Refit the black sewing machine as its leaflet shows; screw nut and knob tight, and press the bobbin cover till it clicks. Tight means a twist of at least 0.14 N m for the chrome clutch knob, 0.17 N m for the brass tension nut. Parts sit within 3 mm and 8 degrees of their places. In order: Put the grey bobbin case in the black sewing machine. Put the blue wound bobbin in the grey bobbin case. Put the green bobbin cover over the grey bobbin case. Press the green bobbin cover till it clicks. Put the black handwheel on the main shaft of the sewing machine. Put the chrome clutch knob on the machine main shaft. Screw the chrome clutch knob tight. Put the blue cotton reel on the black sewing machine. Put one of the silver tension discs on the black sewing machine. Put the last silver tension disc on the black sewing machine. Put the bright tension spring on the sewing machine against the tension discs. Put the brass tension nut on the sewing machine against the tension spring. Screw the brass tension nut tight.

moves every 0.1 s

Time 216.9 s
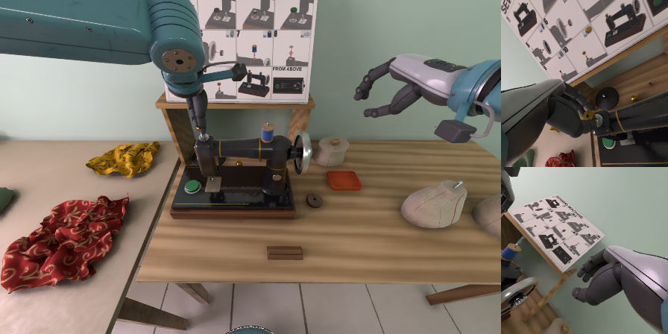C546 R561544338482581555475442577022t515528624i523565626m507565625e634533250 L471562347499600499527499404016t516470624i524439625m506439625e415503288 E500546

L499500500500556499500
L499499500500554499500t500481494m500508497e466524492
L499499501500551499500
L499500501500549499500
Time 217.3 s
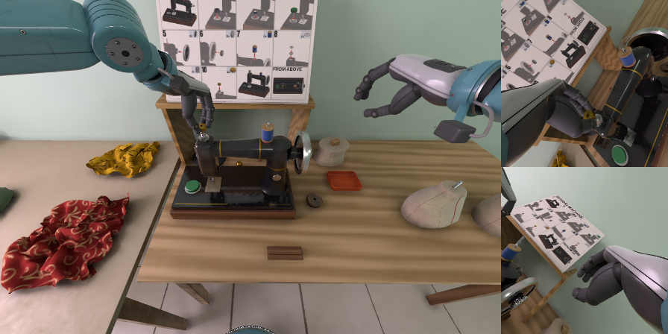C546 R561544338482581555475442577022t515528624i523565626m507565625e634533250 L472562346499600499460499409016t516469624i524438625m506438625e400512284 E500546

L499500501499547499500t499482494i498509497e494523505
L499500501499547499500
L499499501499550500500t499484494
L499499501499553500500e526519522
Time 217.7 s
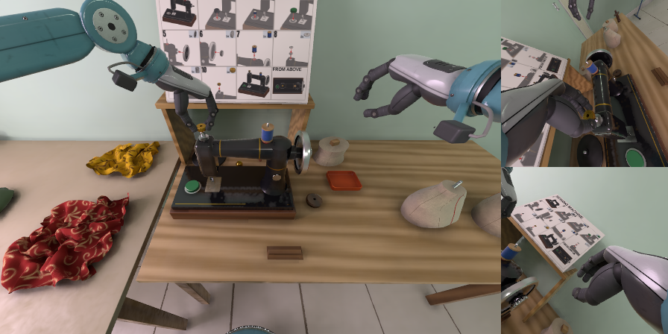C546 R561544338482581555475442577022t515528624i523565626m507565625e634533250 L471562347499600500407499464016t516469624i524438625m506438625e400522289 E500546

L499500501499555499500
L500499501499556499500
L500500501499553499500t499482495i498510497m499510496
L500500501499549500500
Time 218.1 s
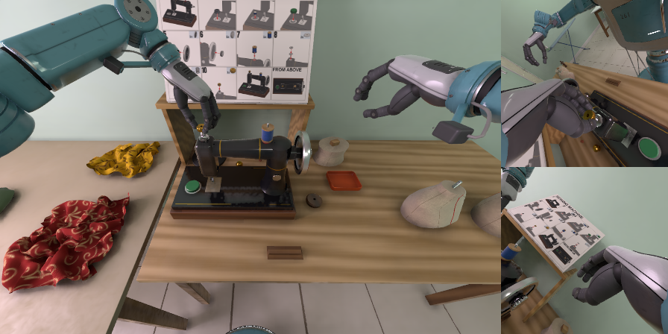C546 R561544338482581555475442577022t515528624i523565626m507565625e634533250 L471562347500600500405500532016t516469623i524438626m506438625e419528299 E500546

L500499500499534501500
L500500500499516501500
Lt499485495m500509496
Lt498486495i499510497m501508496
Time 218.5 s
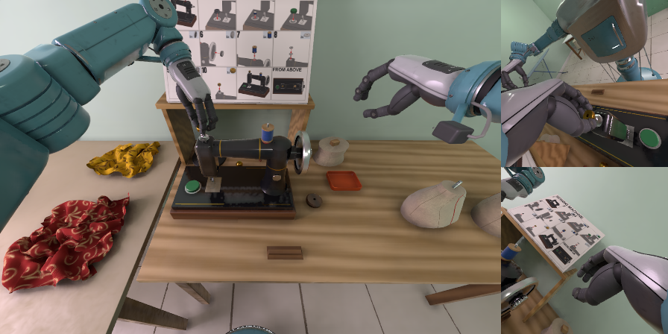C546 R561544338482581555475442577022t515528624i523565626m507565625e634533250 L471562347500600500425500567016t516469624i524437626m505438625e433528302 E500546

Li499509497
L500500500500499500500t499491497i499506498m500505498
L500502500t500498500i499501500m499502500
L500504500500493500500t501500500i499499500m499500500e485499497
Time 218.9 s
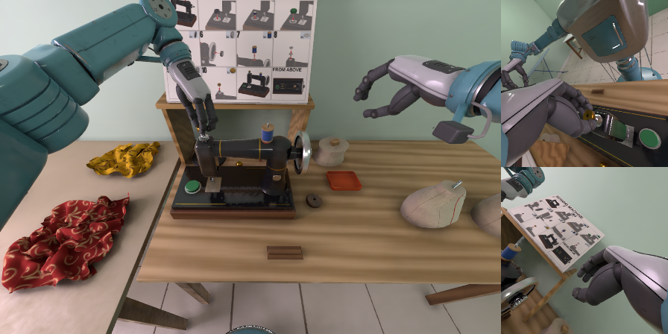C546 R561544338482581555475442577022t515528624i523565626m507565625e634533250 L471563347500600500425500566017t515470624i524438626m506437625e433528302 E500546

L500504501500474501500t501501500i499498500m499499500
L499502501500457501500t501501500i500497500m500498500
L499500499501447500500t501502500i500498500m500497500e436498478
L500499499501444499500t500505500i500495500m500494500
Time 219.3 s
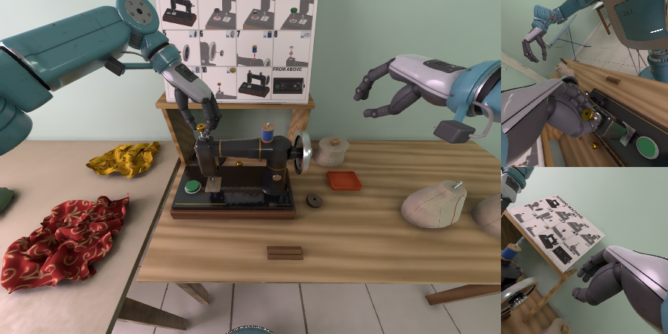C546 R561544338482581555475442577022t515528624i523565626m507565625e634533250 L471563347498600500402498519022t516472624i524434626m506435626e413527296 E500546

L500499499501444499500t499504500i500495499e455486473
L500499500500445498500i500497500m501497500e468476474
L501499499501448498500i500500499
L501499499501451499500i500501500e494466482
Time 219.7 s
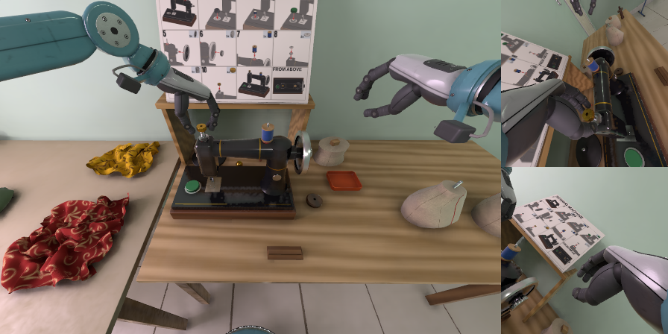C546 R561544338482581555475442577022t515528624i523565626m507565625e634533250 L471563347499600499417499444030t515475624i524430625m506431626e399518286 E500546

L501500499501453500500
L500499500500453500500
L500499500500451499500
L500499500501448500500e533472504
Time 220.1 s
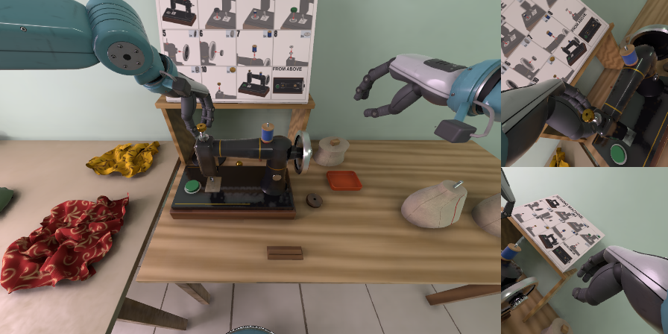C546 R561544338482581555475442577022t515528624i523565626m507565625e634533250 L471563347499600499471499404030t515476624i524430625m506431626e404505283 E500546

L501500501501445500500
L501500501501443501500e552479511
L500500500500442501500
L501499500500443501500
